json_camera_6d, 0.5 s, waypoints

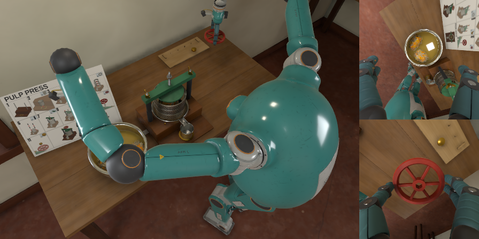R 183 -443 1376, -3 56 83, 6 -83 56, 101, tips 0 -61 146, 12 57 147, -12 58 147. L -292 -13 861, -2 56 83, -13 -82 55, 126, tips 0 88 137, 12 -87 139, -12 -87 139. Base. Camera 1104, 2 -56 -83
{"right": {"position": [0.183, -0.443, 1.376], "rotation": [-0.998, -0.063, 0.011, 0.058, -0.829, 0.556], "gripper": 0.101, "thumb": [0.000, -0.061, 0.146], "index": [0.012, 0.057, 0.147], "middle": [-0.012, 0.058, 0.147]}, "left": {"position": [-0.292, -0.013, 0.861], "rotation": [-0.992, 0.092, -0.087, -0.125, -0.823, 0.553], "gripper": 0.126, "thumb": [0.000, 0.088, 0.137], "index": [0.012, -0.087, 0.139], "middle": [-0.012, -0.087, 0.139]}, "base": [0.000, 0.000, 0.000]}

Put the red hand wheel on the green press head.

{"right": {"position": [0.079, -0.414, 1.215], "rotation": [-0.918, 0.311, -0.244, -0.395, -0.766, 0.507], "gripper": 0.086, "thumb": [0.000, -0.027, 0.145], "index": [0.012, 0.031, 0.147], "middle": [-0.012, 0.032, 0.147]}, "left": {"position": [-0.292, -0.012, 0.861], "rotation": [-0.992, 0.092, -0.087, -0.125, -0.824, 0.553], "gripper": 0.126, "thumb": [0.000, 0.087, 0.138], "index": [0.012, -0.086, 0.139], "middle": [-0.012, -0.086, 0.138]}, "base": [0.000, 0.000, 0.000]}
